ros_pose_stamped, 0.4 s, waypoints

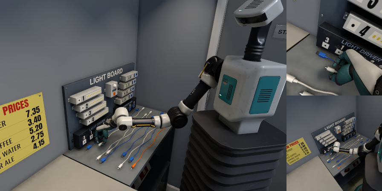R 587 -314 14, 16 21 -97, 77 -64 -1, 10, tips 15 29 124, 15 65 124, 6 43 73, -10 40 65, -21 39 59. Base. Camera 594 624 701, -24 -90 -38, -97 23 6
pose: {position: {x: 0.5873, y: -0.3139, z: 0.0142}, orientation: {x: -0.899, y: -0.418, z: -0.115, w: 0.061}}
gripper: {position: 0.0100}
thumb: {thumb_x: 0.0151, thumb_y: 0.0292, thumb_z: 0.1236}
index: {index_x: 0.0152, index_y: 0.0651, index_z: 0.1242}
middle: {middle_x: 0.0064, middle_y: 0.0435, middle_z: 0.0734}
ring: {ring_x: -0.0099, ring_y: 0.0401, ring_z: 0.0650}
little: {little_x: -0.0214, little_y: 0.0389, little_z: 0.0587}
base: {forward: 0.0000, left: 0.0000, turn_left: 0.000}

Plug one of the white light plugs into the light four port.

pose: {position: {x: 0.5793, y: -0.3218, z: 0.0265}, orientation: {x: -0.898, y: -0.421, z: -0.113, w: 0.065}}
gripper: {position: 0.0000}
thumb: {thumb_x: 0.0156, thumb_y: 0.0377, thumb_z: 0.1214}
index: {index_x: 0.0162, index_y: 0.0571, index_z: 0.1221}
middle: {middle_x: 0.0065, middle_y: 0.0436, middle_z: 0.0675}
ring: {ring_x: -0.0102, ring_y: 0.0404, ring_z: 0.0607}
little: {little_x: -0.0207, little_y: 0.0402, little_z: 0.0544}
base: {forward: 0.0000, left: 0.0002, turn_left: 0.001}
